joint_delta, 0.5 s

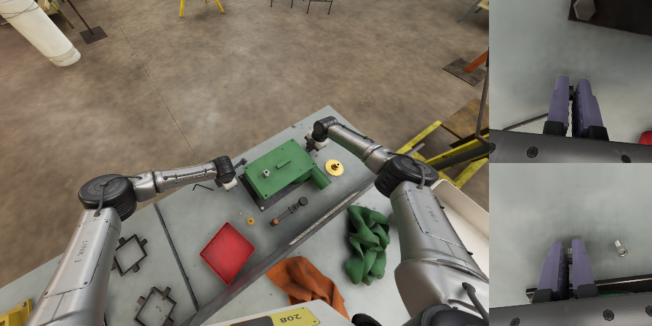R joints 58 43 -80 56 77 -67 -99, 586 -427 23, 0 0 -100, -92 -38 0, 8. L joints 67 16 -104 88 68 -70 11, 464 22 37, 0 0 -100, -92 -38 0, 8. Torso joints 406. Base. Camera 220 -11 754, 42 -8 -90, -18 -98 0

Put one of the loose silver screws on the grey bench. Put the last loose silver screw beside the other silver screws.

R498501500503497505503515 L487494496480493512492515 B500500500
